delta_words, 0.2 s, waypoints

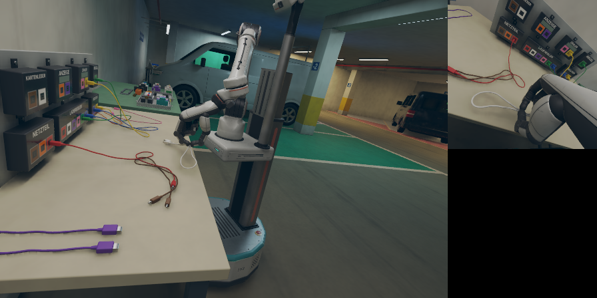R -80 305 879, -1 100 0, -100 -1 -2, 0, tips 25 55 155, 27 76 157, 9 64 89, -15 61 80, -31 59 72. Base. Camera 1210, 6 31 95, 98 -18 0

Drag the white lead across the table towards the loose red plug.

R right 9 down 4 near 25 ccw 2t500507496i501492496m500499500r500500500l501500501 B500500500
